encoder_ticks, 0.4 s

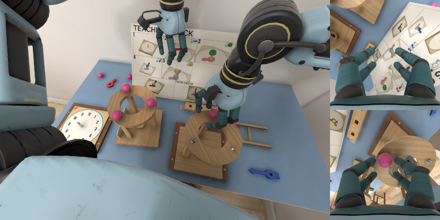R joints 120 28 -98 117 -60 81 40, 330 -27 204, -5 5 -100, -70 -71 0, 38, tips 19 -27 131, 19 27 131, -19 27 131, -19 -27 131. L joints 124 36 -108 92 -63 92 98, 484 149 250, 1 -1 -100, 69 72 0, 42, tips 19 29 131, 19 -29 131, -19 -29 131, -19 29 131. Torso joints 542. Head 21 58. Camera 118 25 517, 49 19 -85, 36 -93 0
3415,2366,929,3385,1362,2971,2508,38,19,-27,131,19,27,131,-19,27,131,-19,-27,131,3455,2454,824,3089,1328,3093,3168,42,19,29,131,19,-29,131,-19,-29,131,-19,29,131,542,2290,2709

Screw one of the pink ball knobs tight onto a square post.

3320,2370,1016,3384,1315,3095,1787,38,19,-27,131,19,27,131,-19,27,131,-19,-27,131,3455,2454,824,3089,1328,3093,3168,42,19,29,131,19,-29,131,-19,-29,131,-19,29,131,542,2290,2709
